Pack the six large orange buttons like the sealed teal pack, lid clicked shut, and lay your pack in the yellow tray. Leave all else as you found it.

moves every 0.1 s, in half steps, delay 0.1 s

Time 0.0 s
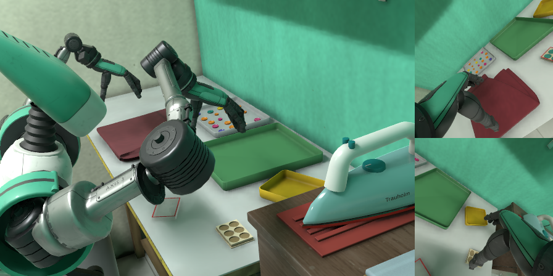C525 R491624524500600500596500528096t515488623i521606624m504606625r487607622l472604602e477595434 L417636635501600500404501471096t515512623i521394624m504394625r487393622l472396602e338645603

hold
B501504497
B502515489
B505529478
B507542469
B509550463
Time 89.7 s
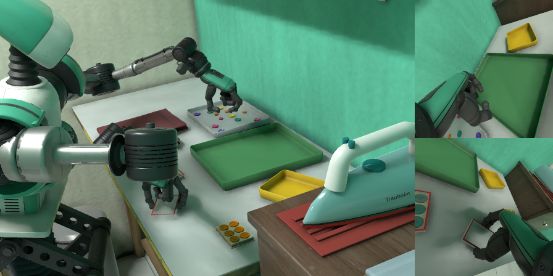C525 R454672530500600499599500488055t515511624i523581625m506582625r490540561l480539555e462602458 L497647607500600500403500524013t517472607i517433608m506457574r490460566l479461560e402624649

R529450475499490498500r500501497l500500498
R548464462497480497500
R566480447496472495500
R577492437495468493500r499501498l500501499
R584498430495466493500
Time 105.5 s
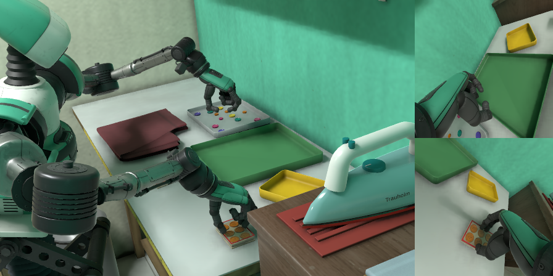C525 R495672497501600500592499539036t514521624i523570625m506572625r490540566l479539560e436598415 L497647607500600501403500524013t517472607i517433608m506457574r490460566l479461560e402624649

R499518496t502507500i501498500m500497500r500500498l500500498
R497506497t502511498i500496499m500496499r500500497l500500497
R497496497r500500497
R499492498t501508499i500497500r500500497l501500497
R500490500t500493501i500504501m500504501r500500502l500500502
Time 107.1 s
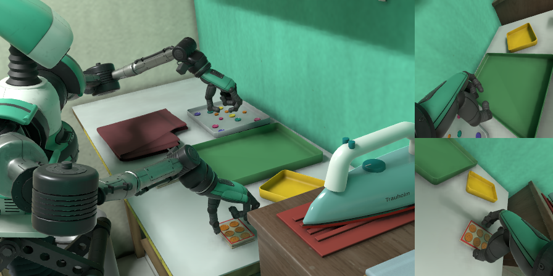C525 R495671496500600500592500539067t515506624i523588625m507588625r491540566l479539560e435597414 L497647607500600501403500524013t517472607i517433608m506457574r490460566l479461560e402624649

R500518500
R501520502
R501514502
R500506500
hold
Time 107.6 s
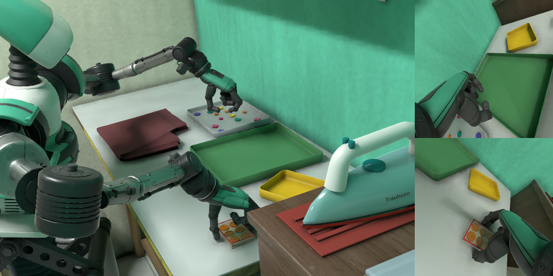C525 R495675497500600500592500539069t515504624i523588625m507588625r491540566l479539560e436599415 L497647607500600501403500524013t517472607i517433608m506457574r490460566l479461560e402624649

hold
Rt500505500i500495500m500495500
hold
Rt500505500i500495500m500495500
Rt500505500i500495500m500495500
Rt500505500i500495500m500495500
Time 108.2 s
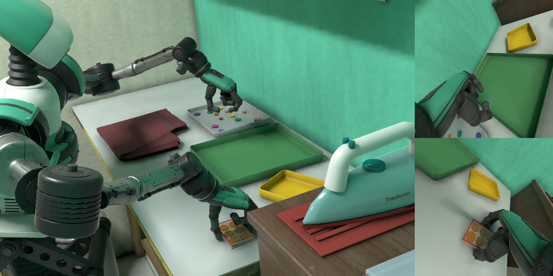C525 R495675497500600500592500539058t515509624i523583625m507583625r491540566l479539560e436599415 L497647607500600501403500524013t517472607i517433608m506457574r490460566l479461560e402624649

Rt500499500i500499500m500495500
Rt501504500i500499500m500499500r500500499
Rt501509500i500497500m500498500r500500498l500501498
Rt501514499i500495500m500497499r500500497l501500497
Rr500500497l501501497
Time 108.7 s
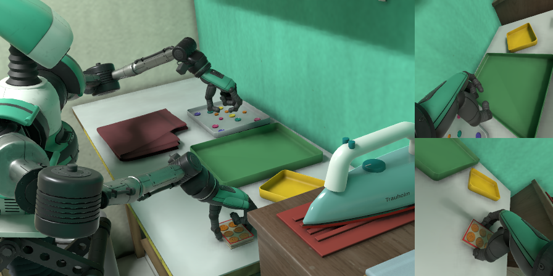C525 R495675497500600500592500539056t515511625i524581625m507582625r491540564l479539558e436599415 L497647607500600501403500524013t517472607i517433608m506457574r490460566l479461560e402624649

R500496500t500512499i500493500m500494499r500500497l501501497
R500490500r500500497
R500486500i499492499r500500497l500500498
R498484501i499493499r499500497l500500498
R498486501
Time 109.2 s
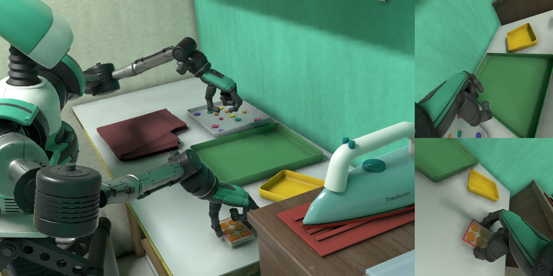C525 R495673497500600500592500539055t515511624i524581625m507581625r491540560l479540554e436598415 L497647607500600501403500524013t517472607i517433608m506457574r490460566l479461560e402624649

R500492500t501512499r500501497l500500498
hold
Rr500501498l500501498
hold
R501490502
R503470503r500502499l500501499
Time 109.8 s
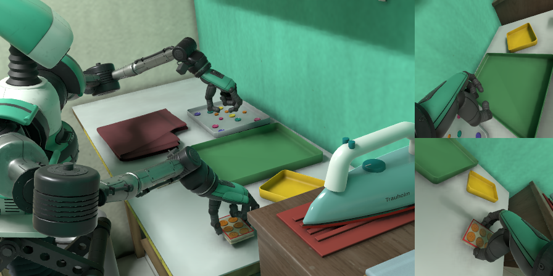C525 R495672497500600500592500539055t515511624i524581625m507581625r490541557l478541552e436598415 L497647607500600501403500524013t517472607i517433608m506457574r490460566l479461560e402624649

R510454511500504500500
R523454524500510500500
R532466531500518500500
R532480531500528500500
R533492533500534500500e544484548
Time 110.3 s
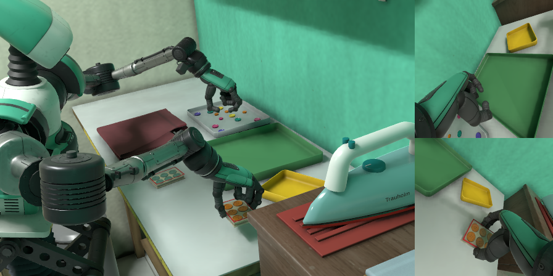C525 R501662502500600500595500530055t515511624i523581625m507581625r490543556l478542551e442594421 L497647607500600501403500524013t517472607i517433608m506457574r490460566l479461560e402624649

R539498539500536500500
R545498544500538500500
R546500547500538500500
R548500547499538498500
R548498547499536498500 L500498500
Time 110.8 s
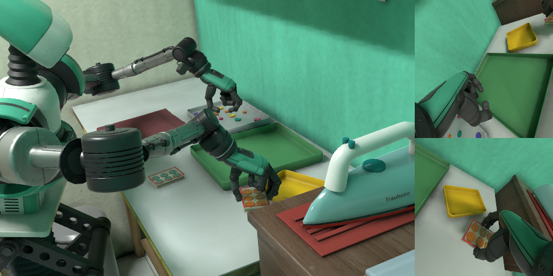C525 R512662512499600500600501496055t515511624i523581625m507581625r490543556l478542551e455592440 L497647607500600501403499524013t517472607i517433608m506457574r490460566l479461560e402624649

R548498547499536498500
R548498547499538498500
R546500545499538498500
R546500547500536500500
R545500544500536500500
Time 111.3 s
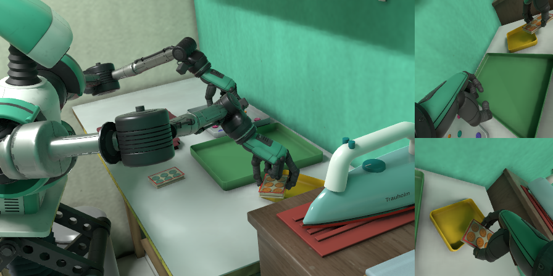C525 R526662525500600499593500462055t515511624i523581625m507581625r490543556l478542551e463595463 L497647607500600501403500524013t517472607i517433608m506457574r490460566l479461560e402624649

R538500535499536498500
R531500529499534498500
R526502527499528498500
R525506523499520498500
R523512522e491528554
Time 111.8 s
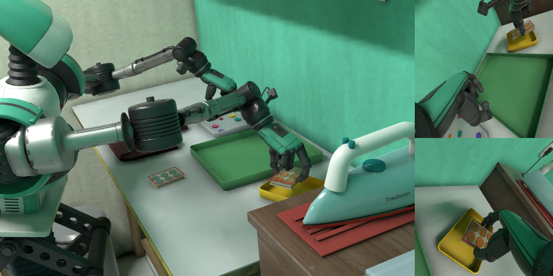C525 R535662533499600499578500437055t515511624i523581625m507581625r490543556l478542551e463600485 L497647607500600501403500524013t517472607i517433608m506457574r490460566l479461560e402624649

R516514516e493528534
R508510506
hold
R500498500
hold
